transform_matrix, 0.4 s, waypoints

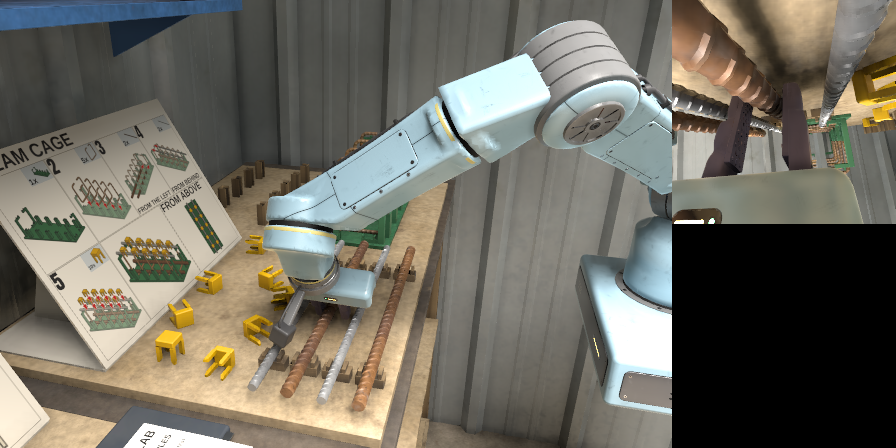R 572 207 39, 0 -50 -87, 100 -1 0, 26. Base. Camera 376 880 468, 24 -89 -39, -97 -26 0
matrix: 0.008 1.000 -0.001 0.572 0.865 -0.008 -0.502 0.207 -0.502 0.003 -0.865 0.039; gripper: 0.026
base: 0.000 0.000 0.000

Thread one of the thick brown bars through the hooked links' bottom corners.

matrix: 0.010 1.000 0.000 0.572 0.862 -0.008 -0.507 0.207 -0.507 0.005 -0.862 0.039; gripper: 0.001
